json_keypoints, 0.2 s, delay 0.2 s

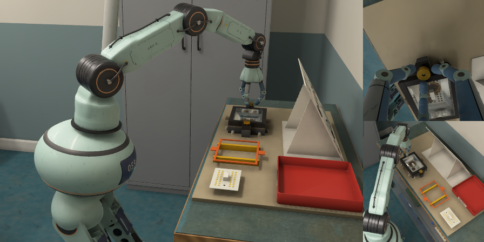R 437 494 80, 1 0 -100, 70 -71 0, 37, tips 0 -26 147, 23 14 146, -22 13 146. Base. Camera 509 -1284 617, -19 92 -33, 98 20 1
{"arm": {"points": [436.3, 493.2, 200.2, 417.4, 513.9, 80.1, 457.0, 473.6, 80.3], "thumb": [0.0, -26.3, 146.6], "index": [22.9, 13.6, 146.3], "middle": [-22.5, 12.9, 146.2]}, "base": [0.0, 0.0, 0.000]}

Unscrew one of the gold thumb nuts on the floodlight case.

{"arm": {"points": [436.7, 493.0, 199.3, 440.3, 518.7, 79.5, 434.4, 468.6, 79.2], "thumb": [0.0, -21.3, 146.6], "index": [18.9, 11.6, 146.3], "middle": [-18.5, 10.9, 146.2]}}
